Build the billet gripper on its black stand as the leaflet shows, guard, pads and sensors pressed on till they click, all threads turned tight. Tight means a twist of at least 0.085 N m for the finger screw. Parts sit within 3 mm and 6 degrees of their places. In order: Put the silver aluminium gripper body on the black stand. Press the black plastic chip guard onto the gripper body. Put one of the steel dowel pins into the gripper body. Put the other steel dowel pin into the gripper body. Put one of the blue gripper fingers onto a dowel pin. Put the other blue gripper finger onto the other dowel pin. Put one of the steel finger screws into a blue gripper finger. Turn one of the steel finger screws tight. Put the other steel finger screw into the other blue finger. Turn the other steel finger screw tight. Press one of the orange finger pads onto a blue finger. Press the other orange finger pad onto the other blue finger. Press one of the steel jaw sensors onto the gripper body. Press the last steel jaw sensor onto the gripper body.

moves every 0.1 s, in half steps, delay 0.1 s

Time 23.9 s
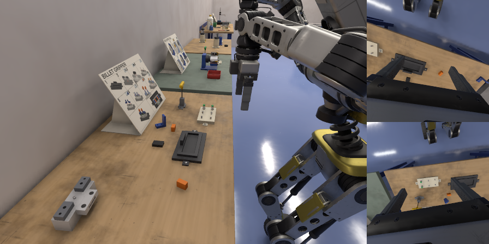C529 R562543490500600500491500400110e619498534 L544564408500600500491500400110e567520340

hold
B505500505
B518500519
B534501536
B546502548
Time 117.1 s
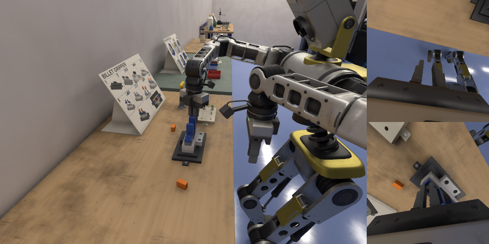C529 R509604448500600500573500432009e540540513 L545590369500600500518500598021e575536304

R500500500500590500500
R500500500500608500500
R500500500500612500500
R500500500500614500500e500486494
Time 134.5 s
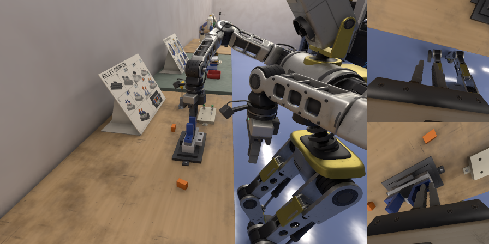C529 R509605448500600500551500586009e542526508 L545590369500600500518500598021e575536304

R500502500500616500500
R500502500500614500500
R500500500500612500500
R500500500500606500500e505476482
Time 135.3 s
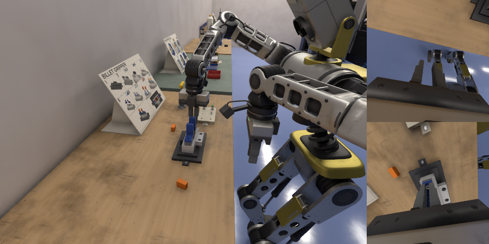C529 R509605448500600500595500469009e544517503 L545590369500600500518500598021e575536304

R500500500500500500510
hold
hold
hold
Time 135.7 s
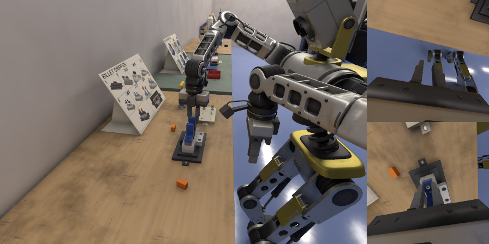C529 R509605448500600500595500469019e544517503 L545590369500600500518500598021e575536304

R500492500500498500500
R500478500500492500500
R503468509500474500500
R509468521500452500500
R516476532500434500500
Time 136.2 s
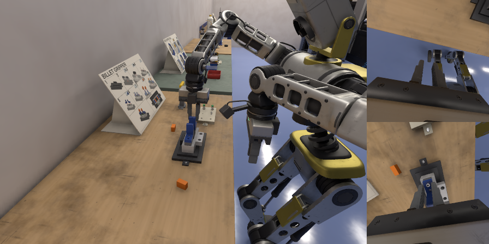C529 R510601449500600500597500478019e545516504 L545590369500600500518500598021e575536304

R522486540500426500500
R524494543500424500500
R524498546500422500500
R524500546501422499506
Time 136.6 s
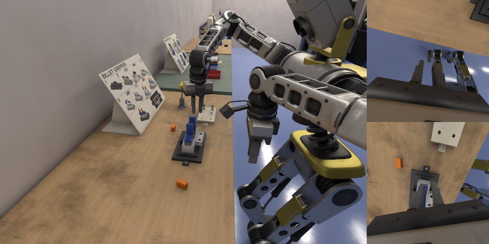C529 R514597457500600500596500529019e550517515 L545590369500600500518500598021e575536304

R523504544501422499500
R523506544500422500500e527514546
R524506546500422500500e531514545
R524508546500424500500e531520545
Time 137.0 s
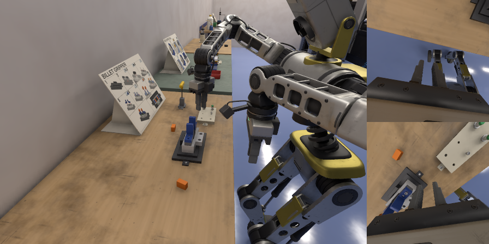C529 R519598467500600500564500577025e555521525 L545590369500600500518500598021e575536304

R523510544501424499500e531522545
R523510544501422499500e532520539
R524512543500422500500e534522539
R524514543500422500500e537524539
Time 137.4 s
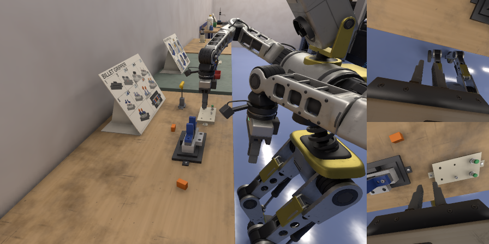C529 R524599476500600500512500599025e562525535 L545590369500600500518500598021e575536304

R523514544500422500500e539526538
R522516543500422500500e537526533
R522518543500422500500e537528531
R522522540501422499500e537536531
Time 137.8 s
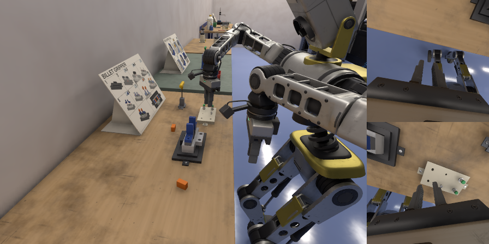C529 R529602486500600500456500590025e570531543 L545590369500600500518500598021e575536304

R522522540501422499500e539540529
R519526537500426500500
R516528532500430500500
R514528523500440500500
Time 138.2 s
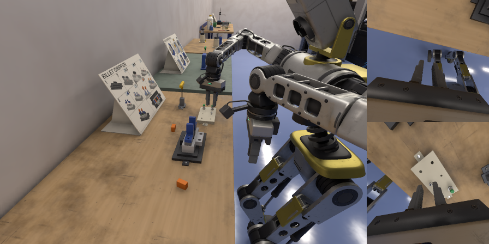C529 R533607494500600500415500552025e578539549 L545590369500600500518500598021e575536304

R507522513500456500500
R503516506500474500500
hold
R500502500500498500500
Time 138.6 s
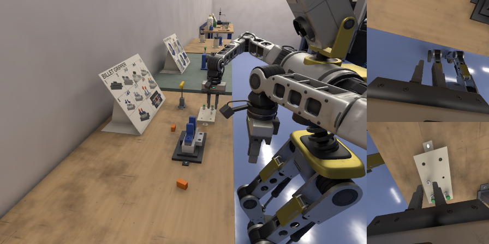C529 R535612498500600500402500521025e582542551 L545590369500600500518500598021e575536304

hold
hold
R500512500
R499526501
R499532501500498500500e493516498
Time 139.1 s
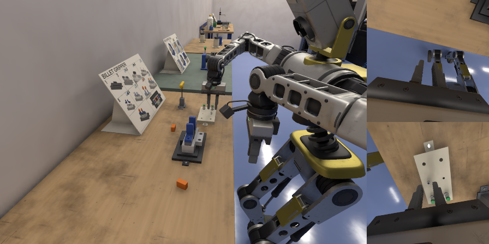C529 R535613498500600500402500520025e581542551 L545590369500600500518500598021e575536304

R497528500
R500518500
R500506500
hold
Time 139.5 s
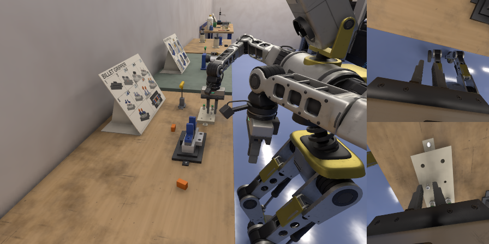C529 R535619498500600500402500519025e580545550 L545590369500600500518500598021e575536304

R500498500500500500476
R500500500
hold
hold
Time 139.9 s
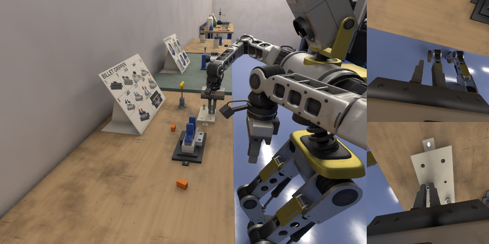C529 R535619498500600500402500519009e580545550 L545590369500600500518500598021e575536304

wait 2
R499480499500498500500 L493496487
R497458494500492500500 L484492474
R491440476500472500500 L474488458
R481432451500450500500 L467488445
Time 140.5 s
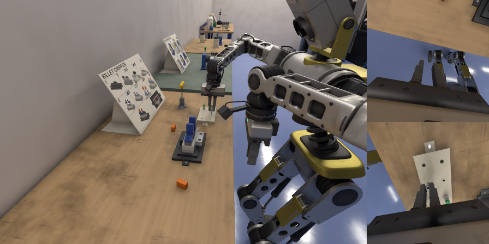C529 R534613497500600500401500514009e581544550 L543589366500600500518500598021e577537303

R471426429501434499500 L463494441
R464424413500426500500e422444444 L466502444
R460426403500422500500 L476510460
R460430397500420500500 L488516476
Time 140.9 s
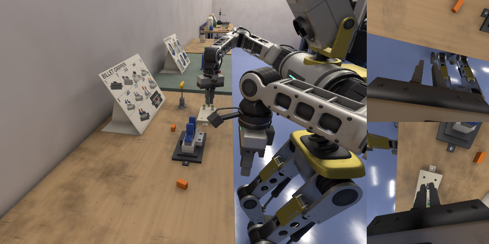C529 R528597481500600500406500465009e568535543 L536588354500600500518500598021e582541300

R457438394500420500500 L493512490
R456442393497420500500 L497504497
R456450390497420500500
R456458387500422500500e442480395
